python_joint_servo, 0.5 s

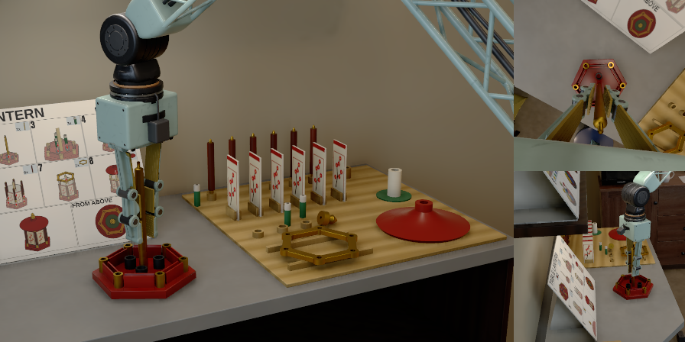R joints -30 40 87 -1 52 5, 781 424 105, 3 1 -100, 42 -91 1, 24. Torso joints 13. Camera -580 852 675, 86 -41 -31, -44 -90 0
arm.servo_j([-0.517, 0.697, 1.519, -0.010, 0.901, 0.092])
arm.gripper.move(0.024)
torso.move(0.013)

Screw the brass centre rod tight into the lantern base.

arm.servo_j([-0.517, 0.697, 1.519, -0.010, 0.901, 0.090])
arm.gripper.move(0.000)
